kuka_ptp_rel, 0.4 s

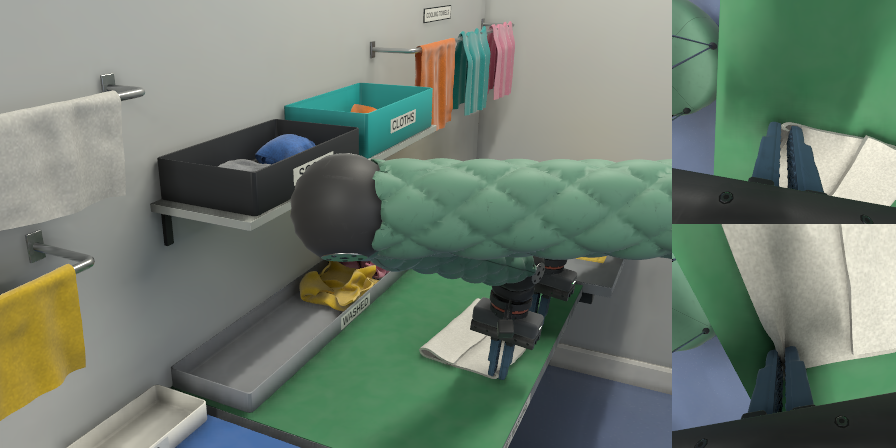R joints 32 44 -58 140 48 -108 171, 459 -137 14, 9 -1 -100, 99 -9 9, 5. L joints 96 34 -125 137 63 -66 16, 473 79 15, 8 -1 -100, 100 -4 8, 8. Torso joints 653. Base. Camera 206 1148 684, 46 -82 -34, -88 -48 -1

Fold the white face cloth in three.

R: PTP_REL {A1 -0.03, A2 0.07, A3 0.10, A4 -0.01, A5 0.12, A6 0.11, A7 -0.06}
R: GRIP(4.0)
L: PTP_REL {A1 0.04, A2 -0.03, A3 -0.04, A4 -0.23, A5 0.47, A6 0.06, A7 -0.38}
L: GRIP(5.4)
